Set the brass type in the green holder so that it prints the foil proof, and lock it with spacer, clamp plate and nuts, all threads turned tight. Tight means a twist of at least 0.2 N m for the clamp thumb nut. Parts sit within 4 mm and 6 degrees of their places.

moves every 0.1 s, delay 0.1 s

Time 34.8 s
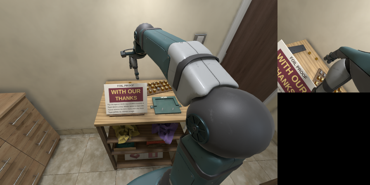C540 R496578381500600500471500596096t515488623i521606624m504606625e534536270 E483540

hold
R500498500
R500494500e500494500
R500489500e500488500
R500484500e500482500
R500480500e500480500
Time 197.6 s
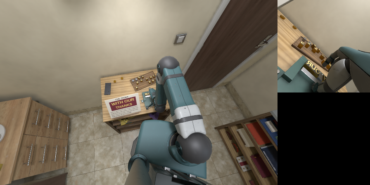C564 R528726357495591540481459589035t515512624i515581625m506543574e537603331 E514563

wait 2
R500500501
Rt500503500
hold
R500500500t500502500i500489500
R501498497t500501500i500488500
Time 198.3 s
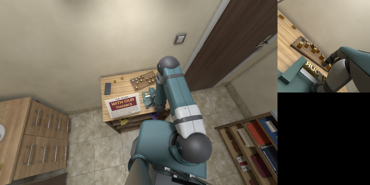C564 R528726358495591540481460590036t515510624i515581625m506543574e537603331 E514563

R501493496t500502500i500498500
R501486496t500509500i500498500m500500499
R500479497t500514499i501495499m500500497
R500474499t500503500i500496500m500501500
R497469503499499500500t500504500i500497500
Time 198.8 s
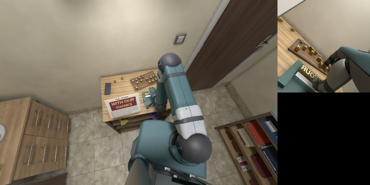C564 R529719356495591540481459589021t515520624i516570625m506543572e537598330 E514563

R491463509498498499500t499503500m500500502
R480464519496496499500t500504500m500500501
R464475532493493498500t500504500
R453491541491491497500t500501500i500498500
R449505545491491496500t500504500i500494499m500500498
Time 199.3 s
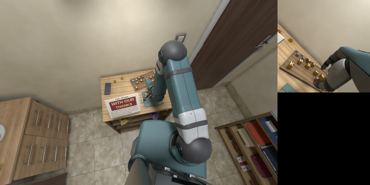C564 R517704366494594533473467590018t515524624i516569625m506543574e533576324 E514563

R451517543491492496500t500501500i500499500m500500501
R455527539492493497500t500505499i500496499m500500499
R461530533493494497500t500500501i500503500m500500501
R467529528494496497500t500499500
R476526520496497498500i499503501
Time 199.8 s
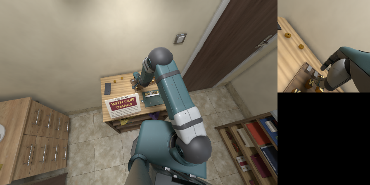C564 R495715386497598517460483590013t515527624i516566625m506543574e523584323 E514563

R487523511t500499500
R494517504500499500500
R498508500500500500500
hold
hold
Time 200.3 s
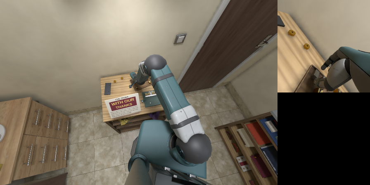C564 R489723391498599514457486589016t515525624i515569626m506543574e520595325 E514563

hold
R499503504t500501500i500498500
R498505507
R498508508
R498510507
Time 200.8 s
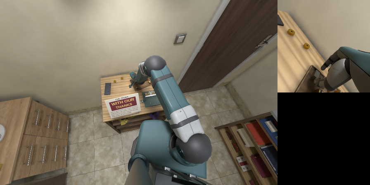C564 R489724392498599514458486589015t515526624i515568626m506543574e520596325 E514563

R499511504
R500509501
R500508499
R500505500
R500503500
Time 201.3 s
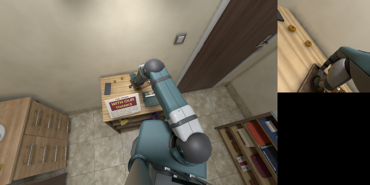C564 R488730394498599514458486590015t515526624i515567626m506543574e520602326 E514563

hold
R500500500
hold
Rt500505500i500494500
R501500500
R502500501i501493500
Rt500501500i500497499
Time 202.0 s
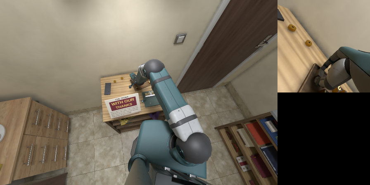C564 R488730394498599515458486590010t515529624i515564626m506543574e520603326 E514563

Rt500504499i501493498m500500499
Rt500509498i501490497m500500497
Rt501510497
Rt501511497i502490497m500500497
R500499500m500500497
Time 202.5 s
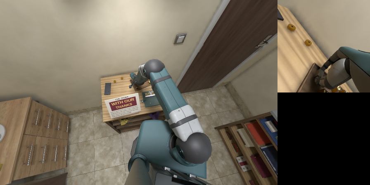C564 R489730394498599515458486590009t515529625i515561626m506544572e520603326 E514563

R500494500m500500497
R500487499t501510498m500500497
R500476499
R503468497m500500497
R513467485499501500500
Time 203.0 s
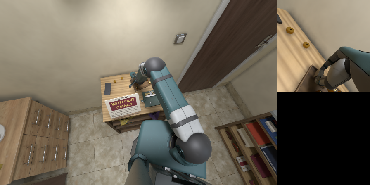C564 R489725394498599515458486590008t515529625i516561626m506544568e520598325 E514563

R524472470499503500500
R534482457498503500500i501491497m500500497
R540491451498504499500
R542497448498505499500
R542501448498505499500m500501499
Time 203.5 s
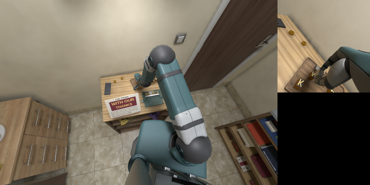C564 R502713377499599513462488592009t515529625i516561625m507544564e525579322 E514563

R543504448498506499500
R543506448498506499500
R543508448497507499500
R542511450497508499500
R537514456498508500500
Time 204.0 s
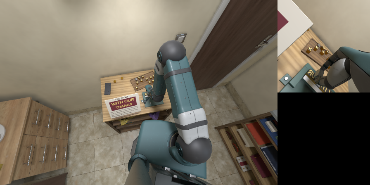C564 R522714352501599511471490595009t515529625i516561625m507545563e534576323 E514563

R530518464499507500500
R519524478499504499500
R509527491499502499500
R503521498
R501513500
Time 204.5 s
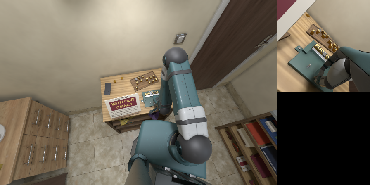C564 R537725334503600508482493598009t515529625i516561625m507545563e541590330 E514563

R500506500500499499500
R500503500
R500502500500499499500
hold
Rt502510497
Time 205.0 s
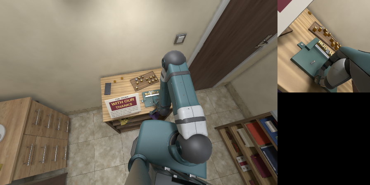C564 R537729334504600508481493598009t515529625i516561625m507545563e541594331 E514563

hold
R499502501
R497500504
R494498509500500501500
R490499519500500502500
R487499526500500502500
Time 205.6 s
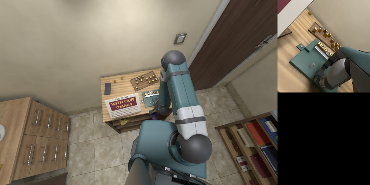C564 R536728335503600508480493598009t516529624i516561625m507545563e540593330 E514563

R484499522499500503500
R481499513499500504500
R480500505499500504500
R480500499500500504500
R483500497500500504500
